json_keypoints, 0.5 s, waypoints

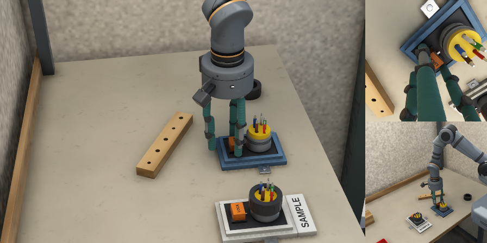R 504 101 898, -1 0 -100, -100 0 1, 50. Camera 674 1090 1677, -6 -81 -59, -99 11 -4
{"arm": {"points": [504.8, 101.0, 1017.5, 539.2, 101.3, 897.3, 468.7, 101.0, 897.8]}}

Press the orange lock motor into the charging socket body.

{"arm": {"points": [500.7, 99.0, 1021.0, 536.1, 98.8, 901.1, 465.6, 99.1, 901.0]}}
